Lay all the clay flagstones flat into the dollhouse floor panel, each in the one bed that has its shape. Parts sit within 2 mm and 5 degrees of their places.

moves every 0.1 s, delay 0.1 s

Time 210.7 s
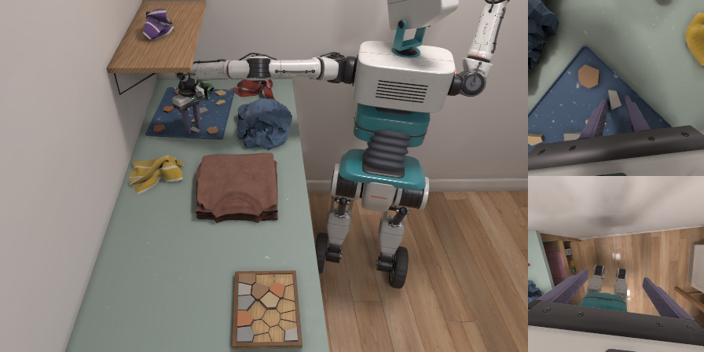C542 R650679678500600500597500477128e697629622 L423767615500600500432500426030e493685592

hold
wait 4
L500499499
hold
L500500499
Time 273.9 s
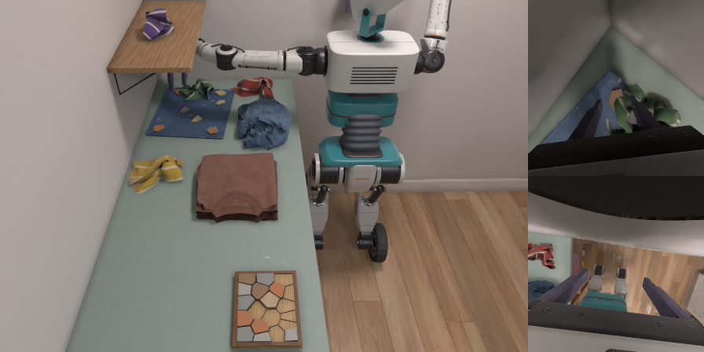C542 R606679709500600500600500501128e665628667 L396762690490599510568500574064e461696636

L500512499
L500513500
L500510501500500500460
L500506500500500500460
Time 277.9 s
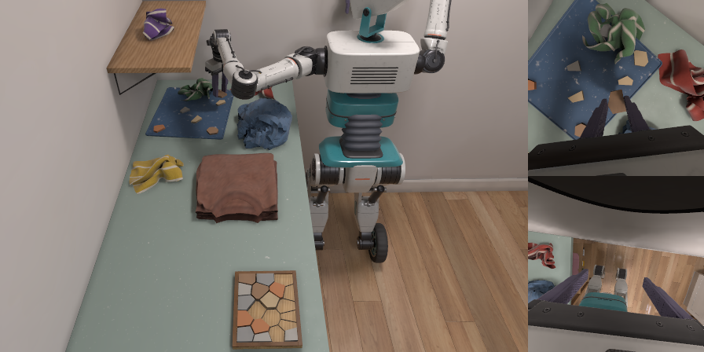C542 R605679709500600500600500501128e665628666 L449747653490599509570500572039e480693576

R499499498 B466499532
L500499499 B459499538
B452498544
L500500498 B446497550
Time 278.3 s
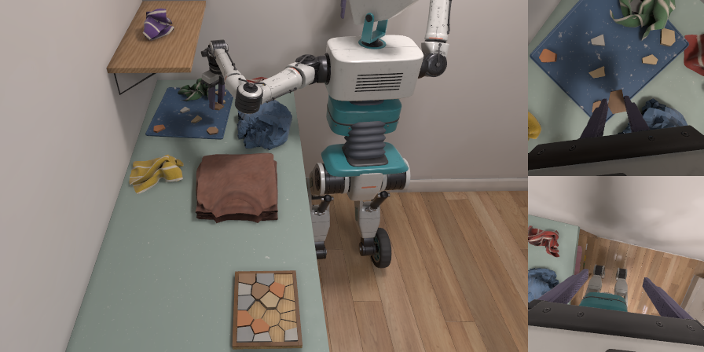C542 R597679694500600500599500511128e661628658 L447747625489599509563500578039e485693551

B441497555
R500500499 B437497559
B433496562
B431496564
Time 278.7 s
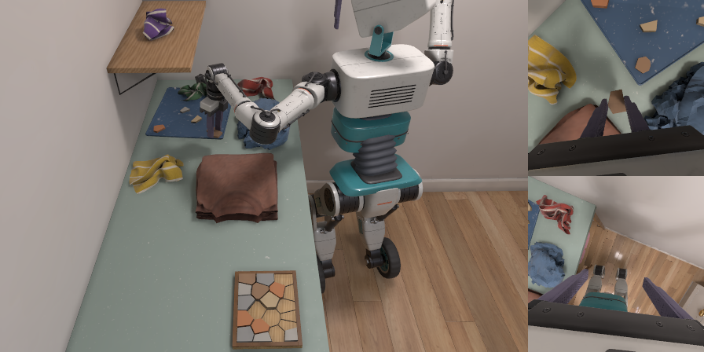C542 R586679668500600500596500527128e655628642 L450747574488599507549500587039e500693508

B431496564
B431496564
B432496563
B435496561
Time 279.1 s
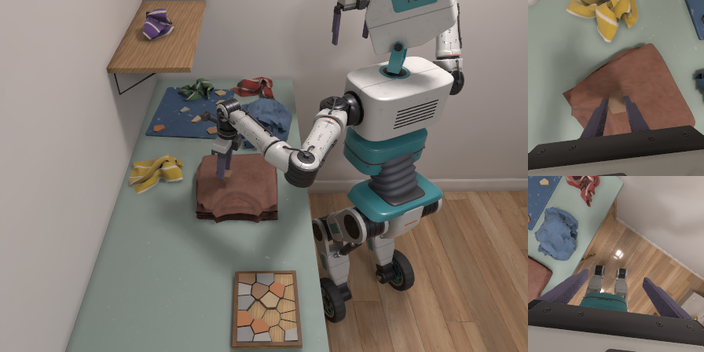C542 R580679634500600500589500545128e653628622 L465747515487599505532500595039e527693460

B439496558
B443497554
B448498548
B454498542
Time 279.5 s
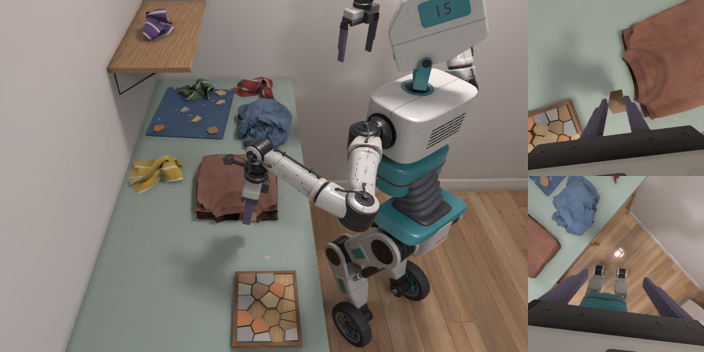C542 R580679603500600500580500560128e653628605 L488747466486599503514500599039e559693423

L499500501 B462499536
R500500502 B470499529
L499500501 B478500521
B486500513
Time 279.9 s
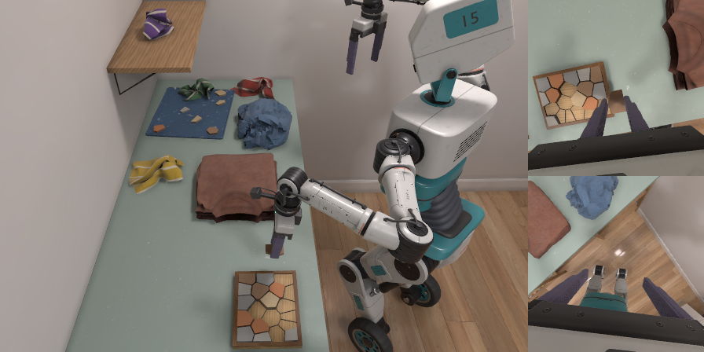C542 R583679583500600500573500569128e656628593 L506747437485599501503499600039e582693402

R500501501 L499500502
hold
hold
hold
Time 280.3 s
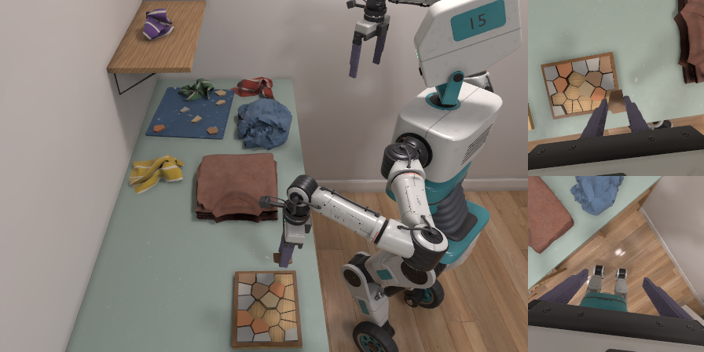C542 R584679580500600500571500571128e656628591 L510747432486599500501500600039e586693398

hold
hold
R500500501
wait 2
L501506495500501500500
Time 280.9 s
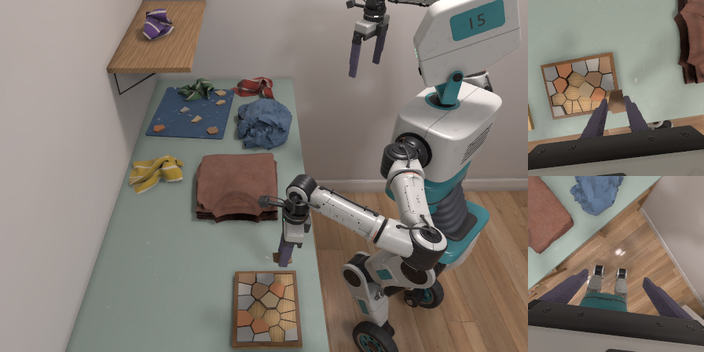C542 R584679580500600500571500570128e656628592 L510747432486599500501500600039e586693398

L502514490500502500500
L503521489500502500500
L503525490500502500500
L502523493500502500500
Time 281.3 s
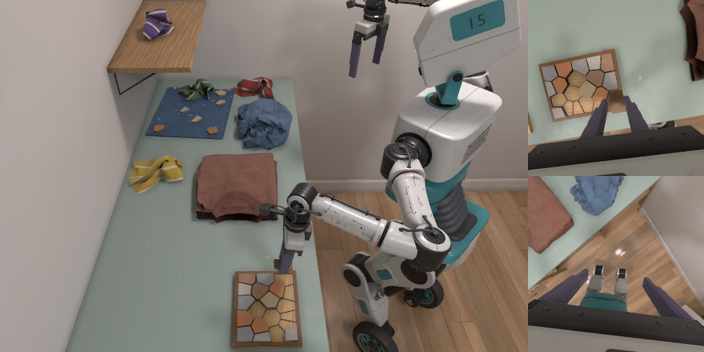C542 R584679580500600500571500570128e656628592 L511753428486599501503500600039e589693398

L501518497
L500512499
L500507500e499504500
L500503500
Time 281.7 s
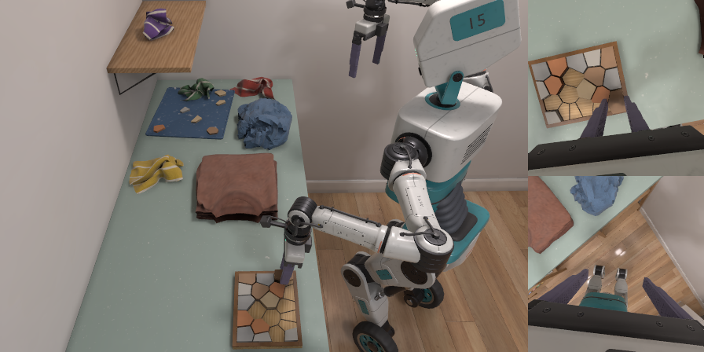C542 R584679580500600500571500570128e656628592 L511761426486599501505500600039e591695398

L500501500
hold
hold
L500500500
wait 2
L499501500
L499503501
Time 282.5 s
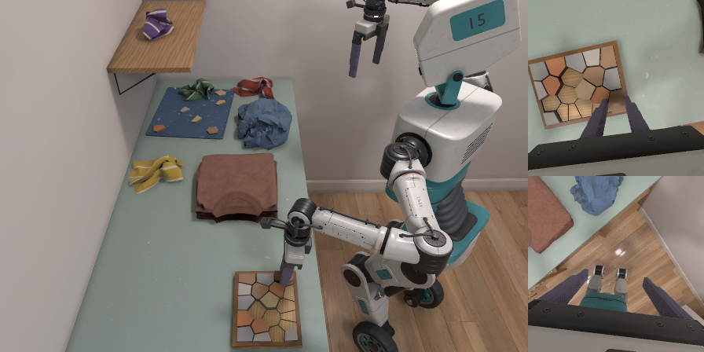C542 R584679580500600500571500570128e656628592 L512762426486599501505500600039e591695398

L499504501
L500504500
hold
L500501500
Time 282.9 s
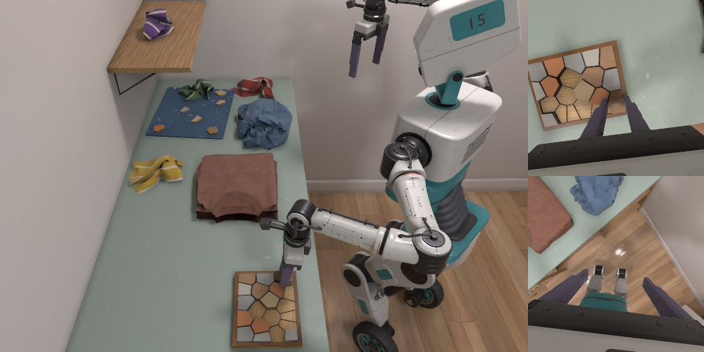C542 R584679580500600500571500570128e656628592 L511763427486599501505500600039e590696398

L500501500
hold
hold
hold
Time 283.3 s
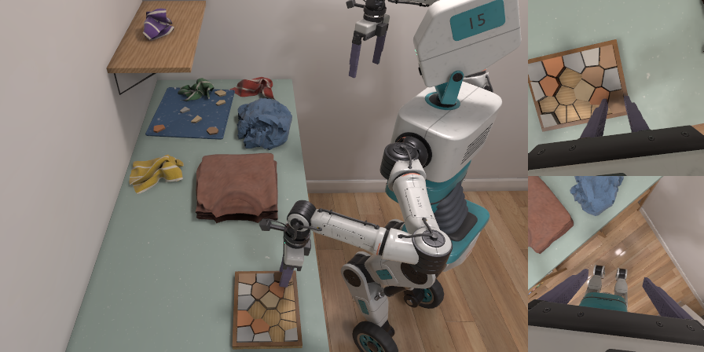C542 R584679580500600500571500570128e656628592 L511764427486599501505500600039e590696398

hold
hold
L501499500
hold
L500500500
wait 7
L500500501
hold
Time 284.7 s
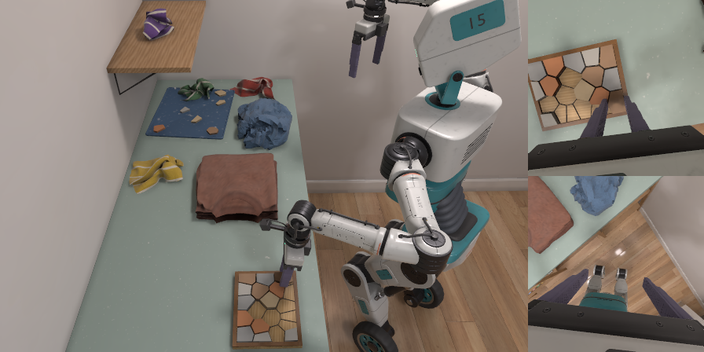C542 R584679580500600500571500570128e656628592 L511764427486599501505500600039e590696398

hold
hold
L500500500500500500510
L500500500500500500505
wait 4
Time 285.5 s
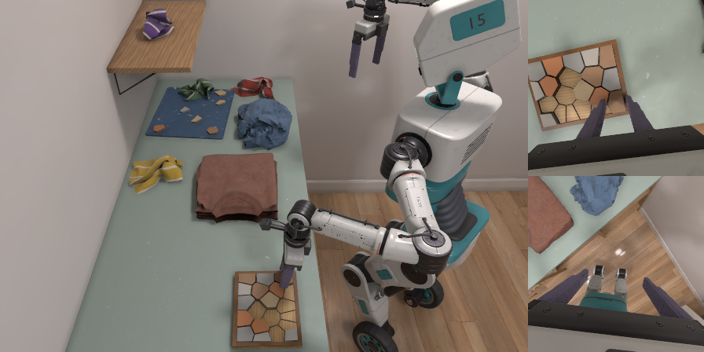C542 R584679580500600500571500570128e656628592 L511764427486599501505500600049e590696398

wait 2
L500499500
L500498500
L497497501500500500470
L492498502
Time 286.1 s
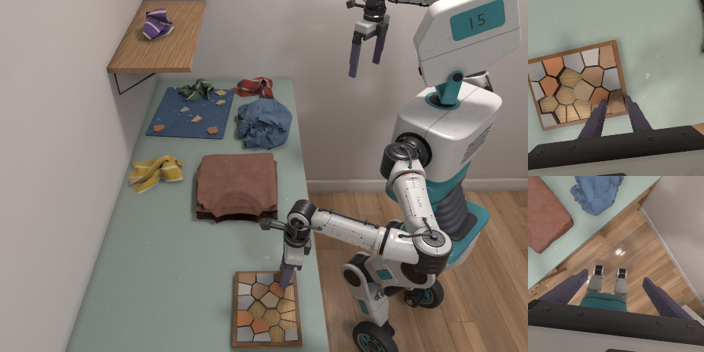C542 R584679580500600500571500570128e656628592 L511763427486599501505500600044e590696398

L492501502
L496503501
L499503500
L500503500
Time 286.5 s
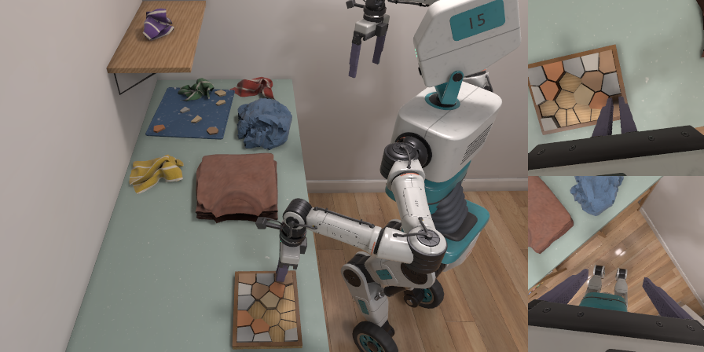C542 R584679580500600500571500570128e656628592 L509764427486599501505500600014e587695398

hold
hold
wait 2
L501491500500501500540
L502480499500504499540e502499500
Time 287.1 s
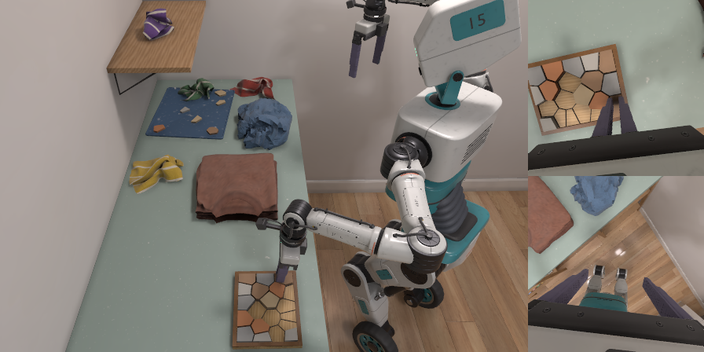C542 R584679580500600500571500570128e656628592 L509764427486599501505500600014e587695398

L507468498499510497540e501496500
Re500499501 L512459497499518495540e500493500
L516454495498525494522e497490501
L518454494498528493500e496488501
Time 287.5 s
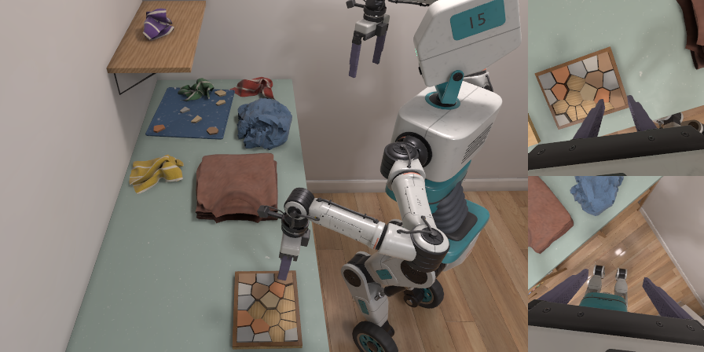C542 R584679580500600500571500570128e656628592 L512751427490599502520500598054e588693398

L517458495498524494500e498479502
L514465496498518495500e500477502
L511475496498511497500e500484502
L507484497499505498500e503486502
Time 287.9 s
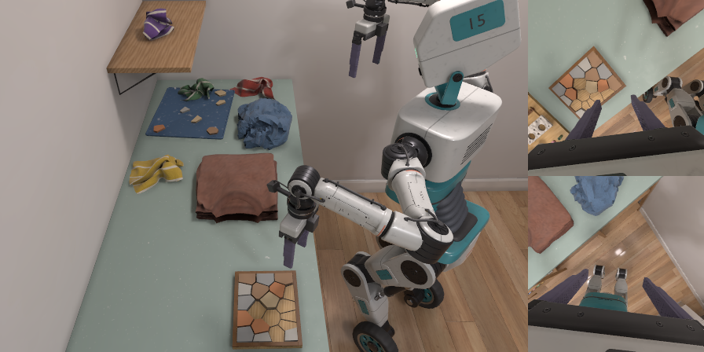C542 R584679580500600500571500571128e656628592 L519733424498600501552500585070e588686399

L503492498
hold
L500500501500500500500
hold
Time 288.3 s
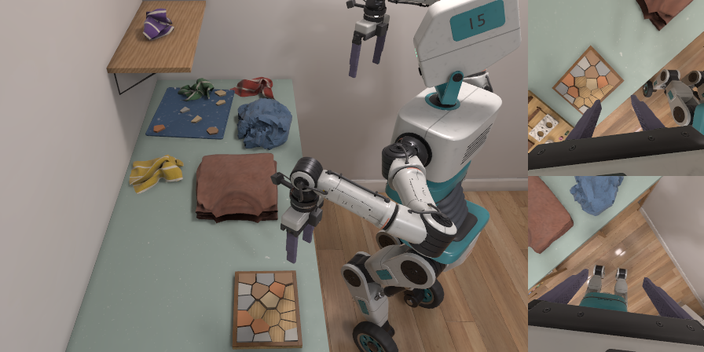C542 R584679580500600500571500570128e656628592 L520728424500600500556500583070e588682399

L500500500
B505500495
B513500487
B522500479
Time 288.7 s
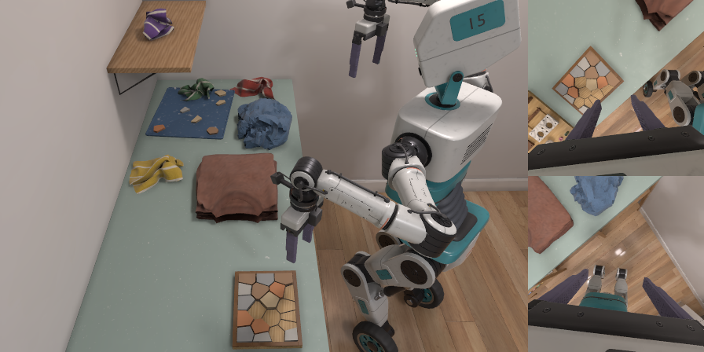C542 R584679580500600500571500570128e656628592 L520728424500600500557500582070e587682400

R499501502 B530499470
L499500501 B538498462
L499500502 B545498454
B552498448
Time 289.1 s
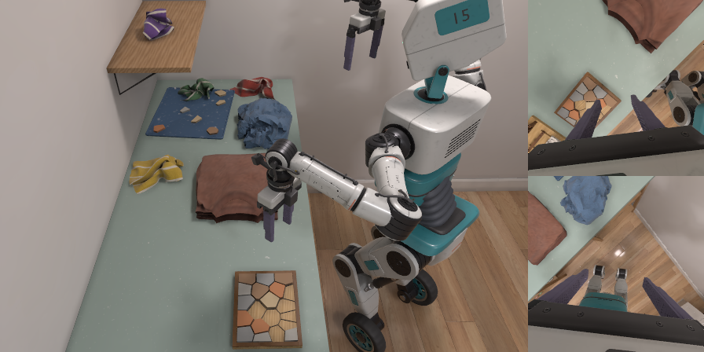C542 R582679594500600500577500564128e655628600 L504728445500600500564500577070e570682414

L500500501500501500500 B557497443
L500500501 B562496438
R501500501 B565496434
B567496432
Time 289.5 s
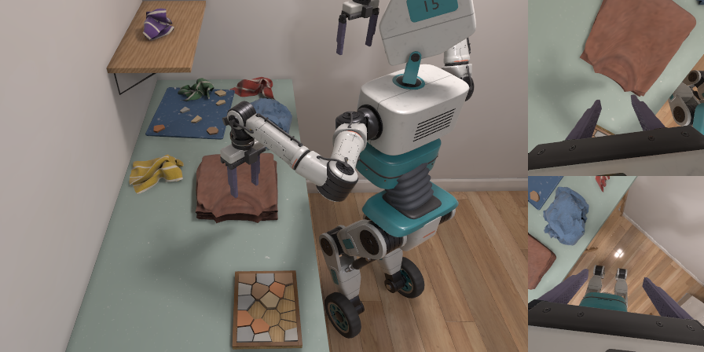C542 R582679623500600500587500550128e655628615 L479728489500600500577500564070e538682448

B569496431
R501500500 B569496430
B568495431
B565495434
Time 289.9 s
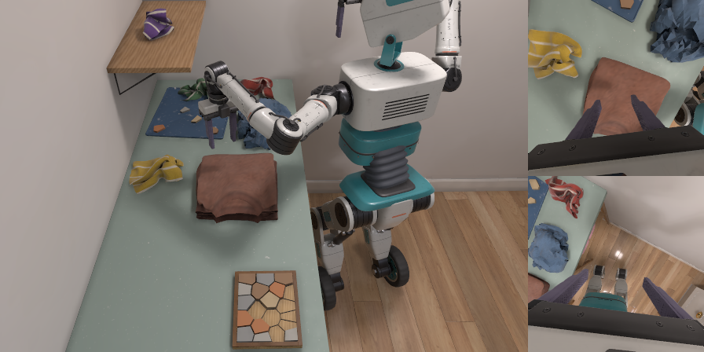C542 R588679657500600500595500530128e658628634 L460728548500600500588500547070e509682495

B562496438
B558497442
B552498447
B546498453
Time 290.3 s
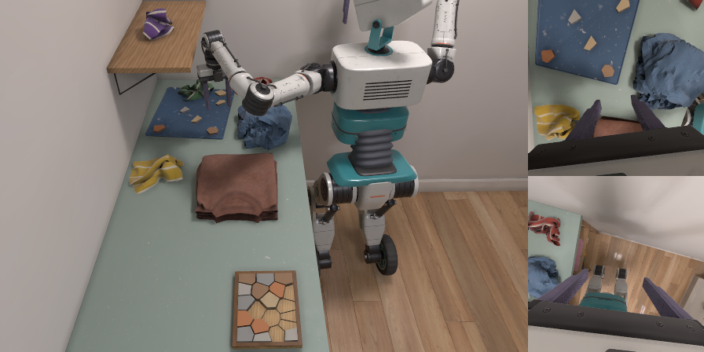C542 R600679686500600500599500511128e665628651 L453728604500600500596500529070e491682542

B539499460
B531499468
R499500499 L500500498 B523499477
B514500486
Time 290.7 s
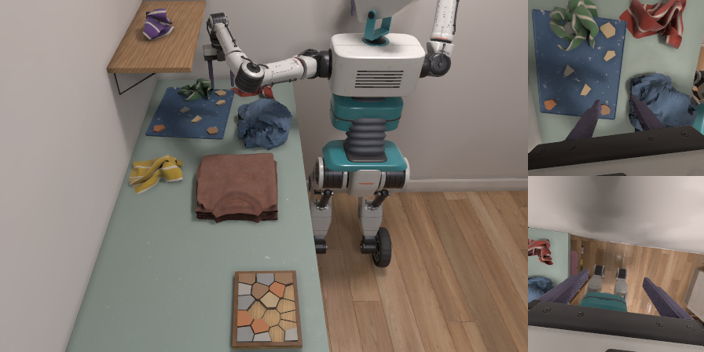C542 R611679704500600500600500499128e670628660 L455728640500600500599500517070e485682574

L500499498
R499499499 L499500498
hold
hold
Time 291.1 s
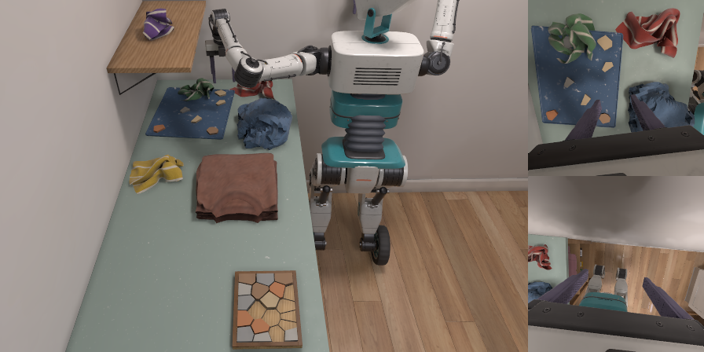C542 R613679707500600500600500496128e671628662 L456728646500600500599500514070e484682580

hold
hold
hold
Le498505501
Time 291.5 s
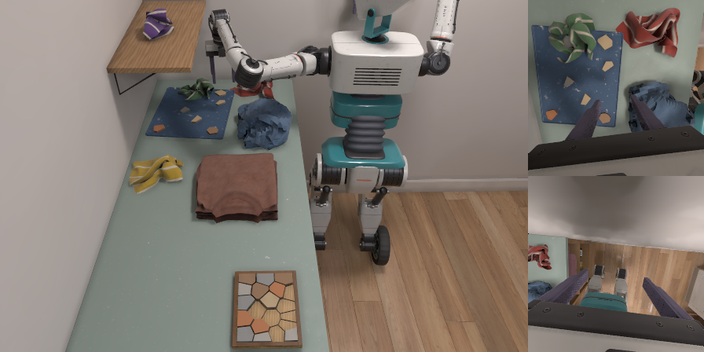C542 R613679707500600500600500496128e671628662 L456728646500600500599500514070e484682580

Le495515502
Le492520506
Le492523506
Le494518505
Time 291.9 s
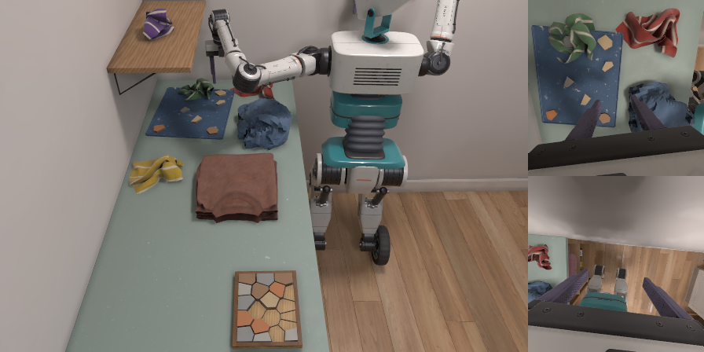C542 R613679707500600500600500496128e671628662 L456728646500600501599500514070e482688581

hold
hold
hold
L498506508e498496503
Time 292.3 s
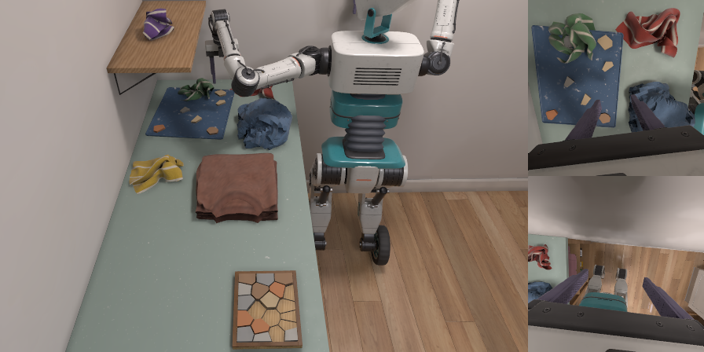C542 R613679707500600500600500496128e671628662 L456728646500600500599500514070e481692583

L497514516e498487504
L496525523e497481507
L496534529500501500500e492489513
L493541534
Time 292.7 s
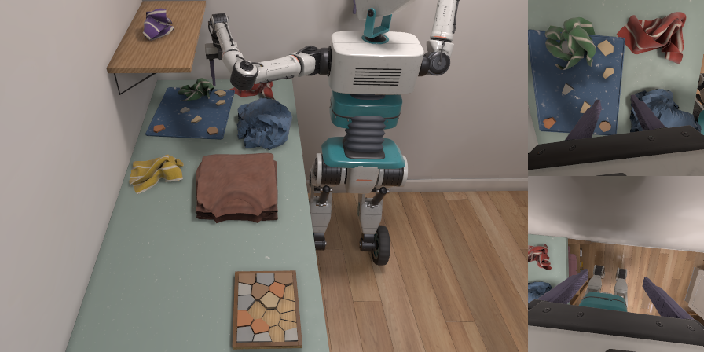C542 R613679707500600500600500496128e671628662 L454736654500600500599500514070e480687585

L488543538501501500500
L480540539501501501500
L471535539500502501500
L461525538
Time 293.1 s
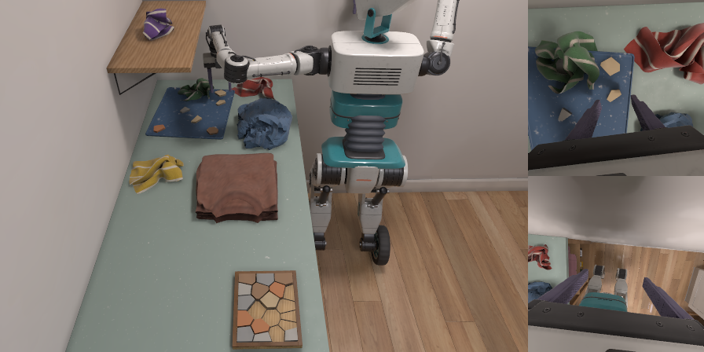C542 R613679707500600500600500496128e671628662 L448754670501600500599499512070e472688597

L453516535
L449507529
L449500524501501502500
L455498518
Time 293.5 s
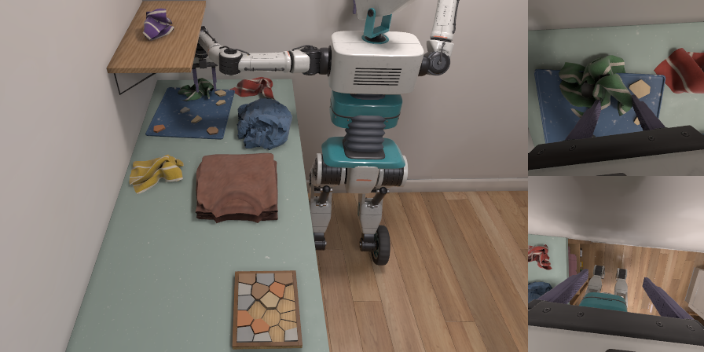C542 R613679707500600500600500496128e671628662 L428760684501600499599499511070e466691618

L463499513
L474503507
L484507503
L492505501
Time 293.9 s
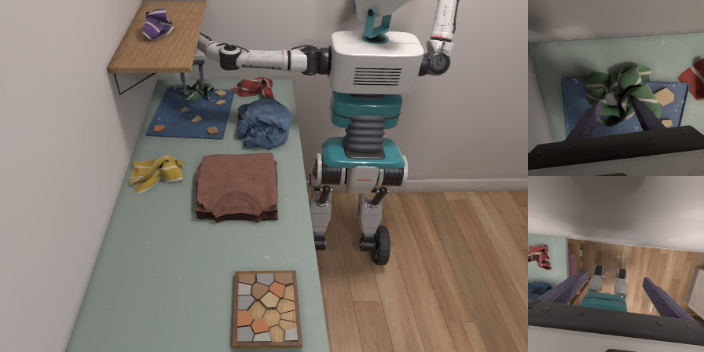C542 R613679707500600500600500496128e671628662 L414761689501600500599500511070e465695634

hold
hold
L500500500500500500500
hold
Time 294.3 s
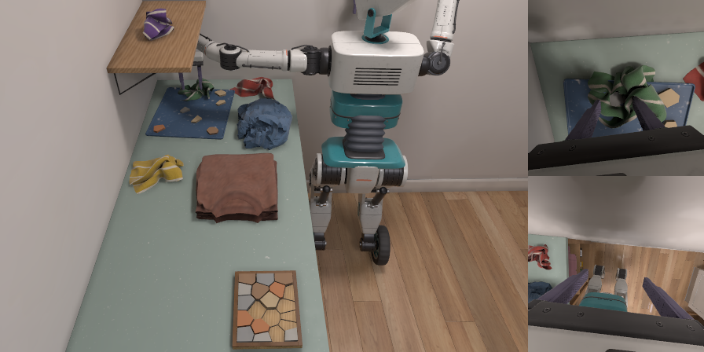C542 R613679707500600500600500496128e671628662 L413762689500600500599500511070e465695635

hold
L500505501
L501511501501500500500
L500512501
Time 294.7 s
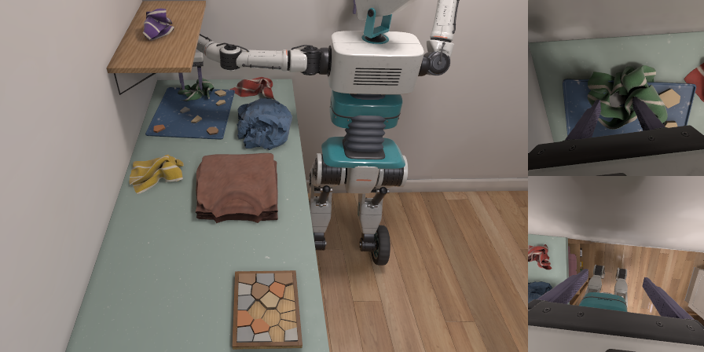C542 R613679707500600500600500496128e671628662 L413764689500600500599500511070e465695635

L500509500500500500460
L500505500500500500460
L500502500500500500460
L500500500500500500460
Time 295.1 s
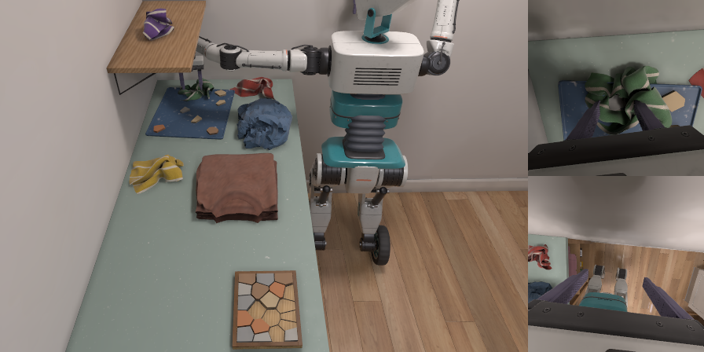C542 R613679707500600500600500496128e671628662 L413767689500600500599500511058e465696635

L500500500500500500460
L500500500500500500490
L500500500500500500490
L500500500500500500490
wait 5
L505492499
L513485498500503500500
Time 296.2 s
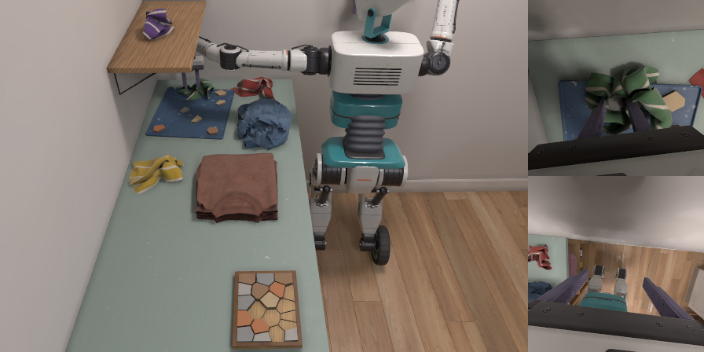C542 R613679707500600500600500496128e671628662 L413767689500600500599500511044e465696635

L527484494500511500500
L541489490500520499500e501493462
L548493483500529499500
L548496479500536499500
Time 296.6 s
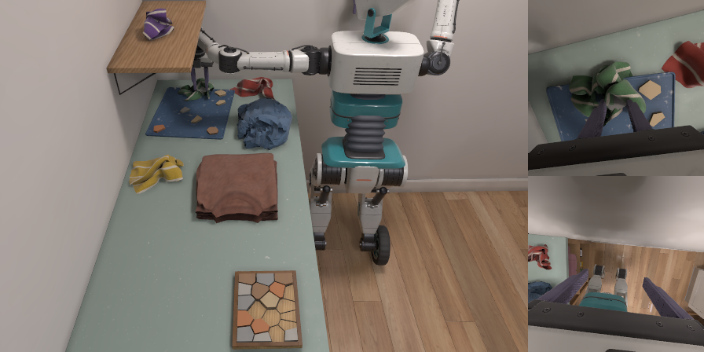C542 R613679707500600500600500496128e671628662 L427761686499600501599501489044e465693624

L542497476499539499500
L535497476499540498500
L528496476499540498500
L523495475500540499500e510499473
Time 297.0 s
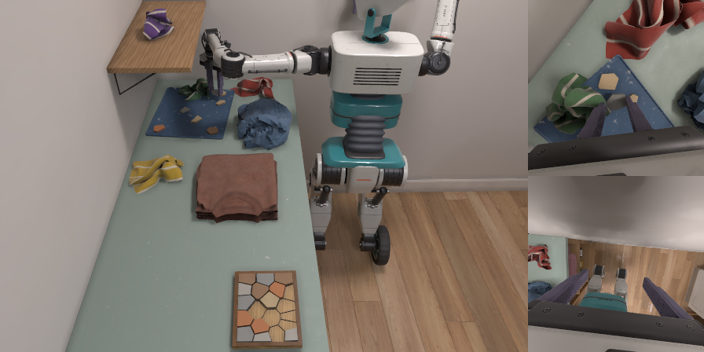C542 R613679707500600500600500496128e671628662 L444759676499600500577501436044e469689607

L518495475500540499500
L514495475499539499500
L511493476499539499500
L509492476500540500500
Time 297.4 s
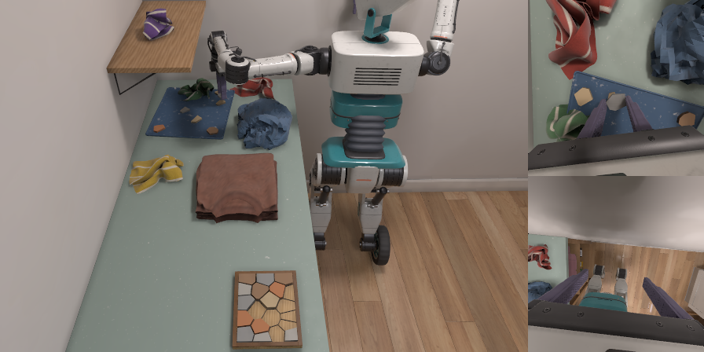C542 R613679707500600500600500496128e671628662 L451757665500600500527500404044e473688595

L506492476500540500500e513502478
L504492477500539500500e512504481
L503491479500538499500e511503484
L502491480499536500500e511500485
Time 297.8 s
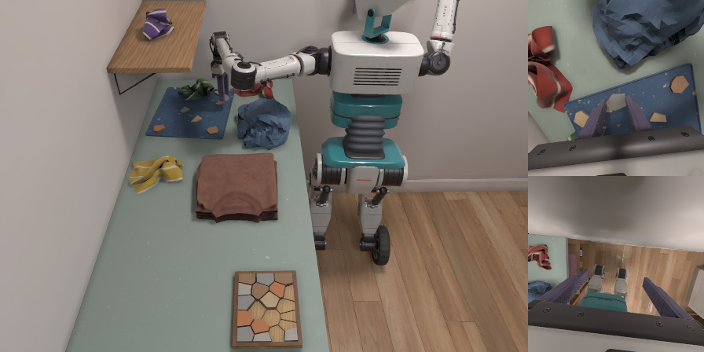C542 R613679707500600500600500496128e671628662 L454753655500600501468500405044e479689585

L502491483500531500500e509501489
L503492486500526500500e508503490
L503493489500518500500
L504493491499511500500
